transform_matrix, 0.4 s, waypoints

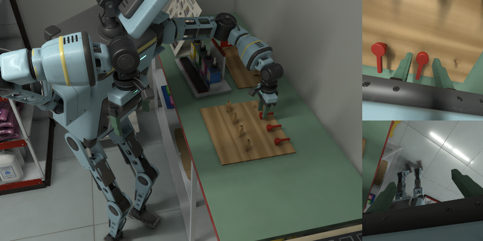R 356 -244 429, 0 0 -100, 0 -100 0, 110. L 511 423 54, -3 -3 -100, -73 69 0, 41. Base. Camera 888 -787 1091, -42 62 -67, 83 56 0
right matrix: 1.000 0.000 0.004 0.356 0.000 -1.000 0.000 -0.244 0.004 0.000 -1.000 0.429; gripper: 0.110
left matrix: -0.688 -0.725 -0.028 0.511 -0.725 0.689 -0.029 0.423 0.040 0.000 -0.999 0.054; gripper: 0.041
base: 0.000 0.000 0.000

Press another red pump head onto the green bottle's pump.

right matrix: 1.000 0.000 0.001 0.356 0.000 -1.000 0.000 -0.244 0.001 0.000 -1.000 0.429
left matrix: -0.687 -0.726 -0.026 0.511 -0.725 0.688 -0.028 0.424 0.039 -0.001 -0.999 0.038
base: 0.000 0.000 0.001
